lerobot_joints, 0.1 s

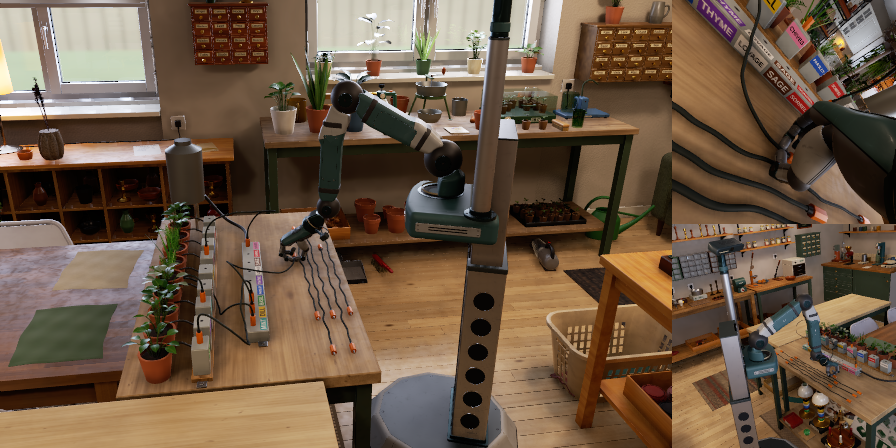R joints -4 53 124 -37 -11, 529 43 -3, 6 -11 -99, 98 22 4, 0, tips 17 32 106, 19 49 107, 7 44 74. Torso joints 715. Base. Camera -10 1789 909, 20 -90 -39, -98 -22 1
{"j1.pos": -4.2, "j2.pos": 53.0, "j3.pos": 123.9, "j4.pos": -36.7, "j5.pos": -10.5, "grip.pos": 0, "thumb_x.pos": 17.3, "thumb_y.pos": 32.2, "thumb_z.pos": 106.0, "index_x.pos": 19.5, "index_y.pos": 49.0, "index_z.pos": 107.4, "middle_x.pos": 6.7, "middle_y.pos": 43.6, "middle_z.pos": 73.6, "t1.pos": 715.4, "forward.pos": 0.0, "left.pos": 0.0, "turn_left.pos": 0.0}

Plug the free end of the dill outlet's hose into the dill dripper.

{"j1.pos": -4.2, "j2.pos": 53.3, "j3.pos": 123.8, "j4.pos": -36.9, "j5.pos": -10.6, "grip.pos": 0, "thumb_x.pos": 19.3, "thumb_y.pos": 50.1, "thumb_z.pos": 97.5, "index_x.pos": 22.5, "index_y.pos": 35.0, "index_z.pos": 96.8, "middle_x.pos": 6.7, "middle_y.pos": 44.0, "middle_z.pos": 71.1, "t1.pos": 715.3, "forward.pos": 0.2, "left.pos": 0.0, "turn_left.pos": 0.0}
